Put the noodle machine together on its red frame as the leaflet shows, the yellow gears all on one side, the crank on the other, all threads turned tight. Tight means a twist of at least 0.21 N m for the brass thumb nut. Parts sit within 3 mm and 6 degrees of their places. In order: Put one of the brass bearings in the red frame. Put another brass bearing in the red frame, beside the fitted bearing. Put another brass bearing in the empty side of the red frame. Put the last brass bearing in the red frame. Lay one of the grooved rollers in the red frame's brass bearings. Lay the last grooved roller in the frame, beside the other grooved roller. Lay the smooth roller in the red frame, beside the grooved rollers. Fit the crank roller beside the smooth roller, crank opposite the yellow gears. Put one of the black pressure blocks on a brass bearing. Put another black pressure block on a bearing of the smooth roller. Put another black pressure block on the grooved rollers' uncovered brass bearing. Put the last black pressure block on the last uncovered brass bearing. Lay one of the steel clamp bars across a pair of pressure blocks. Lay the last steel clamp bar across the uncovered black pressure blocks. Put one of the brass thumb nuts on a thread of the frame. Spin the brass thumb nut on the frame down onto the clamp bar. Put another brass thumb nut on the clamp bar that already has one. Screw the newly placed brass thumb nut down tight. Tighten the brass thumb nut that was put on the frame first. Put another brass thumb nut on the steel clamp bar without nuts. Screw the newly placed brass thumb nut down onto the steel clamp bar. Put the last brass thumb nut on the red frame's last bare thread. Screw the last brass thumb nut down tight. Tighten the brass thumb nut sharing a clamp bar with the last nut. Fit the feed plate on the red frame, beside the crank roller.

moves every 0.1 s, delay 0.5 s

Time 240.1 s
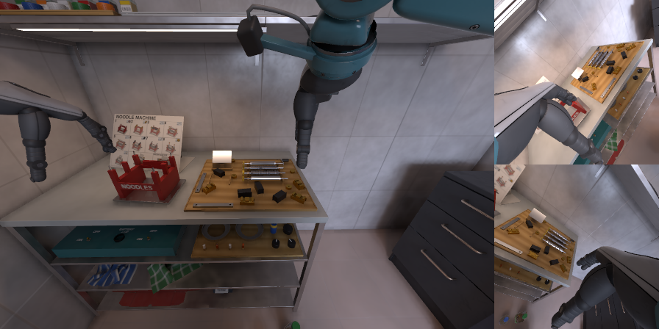C529 R523532318500600500527500596096t515488623i521606624m504606625e579504262 L418539319500600500473500404096t515512623i521394624m504394625e368536260 E516529

hold
R500497499 L500497499
R500491499e499494499 L500491499e499489495
R499483498501500500500e498487497 L499484498e498478490
R499476497e496482496 L499477498501500500500e498468486
R500473498e495480495 L500473498e500461484
R500475501e495480494 L500474500e501463486
R500480501e496482495 L500479501e500471491
R500482500e497483496 L500482501e500474493
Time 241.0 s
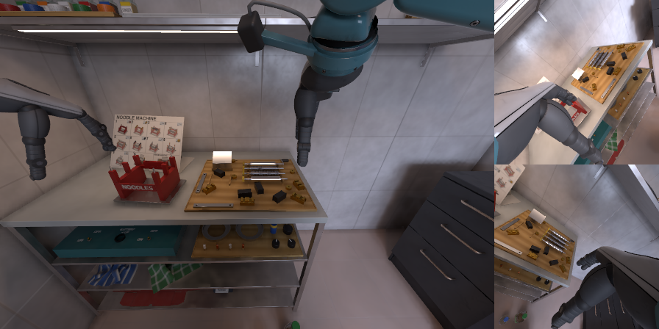C529 R523531319500600500527500596096t515488623i521606624m504606625e579505263 L419538320500600500473500404096t515512623i521394624m504394625e368536259 E516529

R500481500e497482496 L500482500e500473492
R500481500e497481496 L500480500e500472492
R500480501e497480495 L500479501e501471493
R501481501e497481496 L500480501e501472494
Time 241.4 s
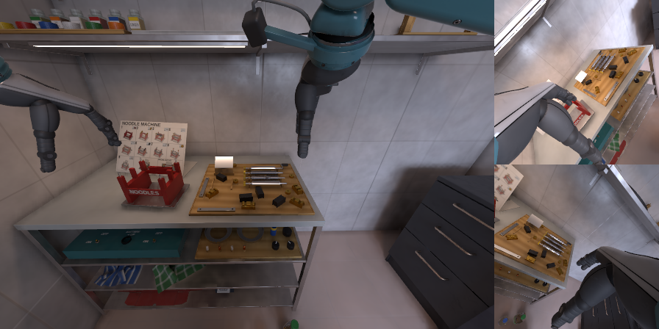C529 R524529322500600501527499596096t515488623i521606624m504606625e579505265 L419537323500600501473500404096t515512623i521394624m504394625e369528257 E516529

R501482502e497483497 L501482501e501473495
R500487502e498484498 L501487502e500477496
R500494501499500500500e499491499 L500494502499500500500e499486498
R500499501 L500499501
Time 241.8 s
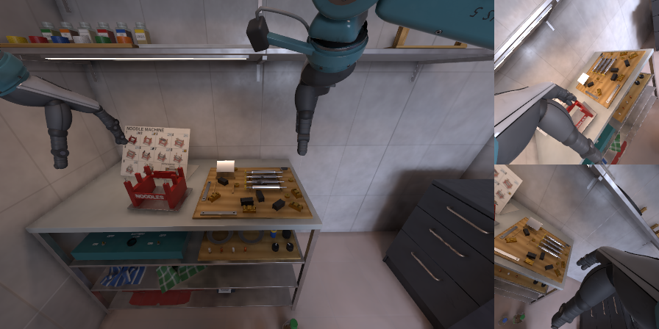C529 R525530326500600501527499596096t515488623i521606624m504606625e578506267 L421537327500600501473501404096t515512623i521394624m504394625e370525258 E516529

hold
hold
hold
R500499499
